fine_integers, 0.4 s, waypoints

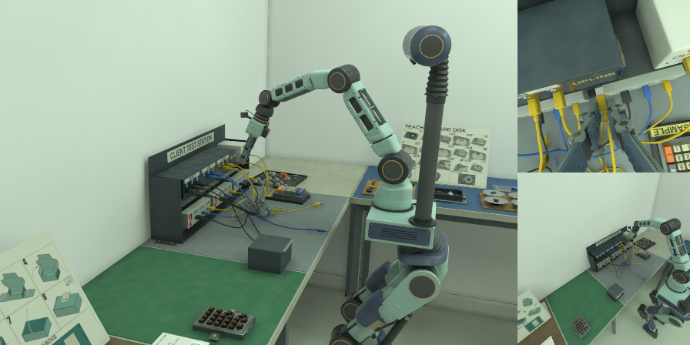R 659 -151 1000, 39 1 -92, 1 -100 0, 13. Base. Camera -86 1823 1536, 31 -91 -27, -94 -33 2
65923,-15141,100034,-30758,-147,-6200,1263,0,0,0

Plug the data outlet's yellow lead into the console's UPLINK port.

66424,-15127,100062,-30784,-280,-6003,79,-1,-19,0
